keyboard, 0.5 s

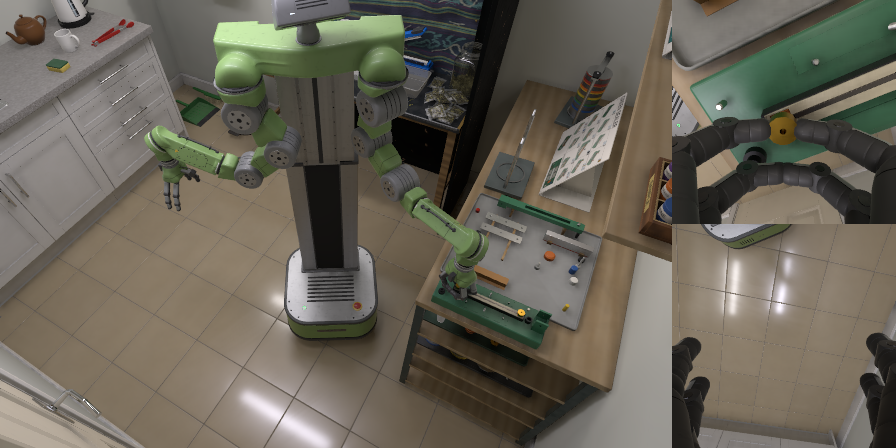R -608 1198 1105, 0 100 0, -29 0 -96, 126, tips 18 -74 147, 18 74 147, -18 74 147, -18 -74 147. L 339 1268 713, -1 100 0, 57 0 -82, 14, tips 19 14 131, 18 -17 130, -18 -5 130, -18 5 130. Base. Camera 1341, -3 79 62, 100 4 0

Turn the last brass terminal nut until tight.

L> thumb 1 28 25 index 0 -40 38 middle 0 -37 41 ring 0 36 40
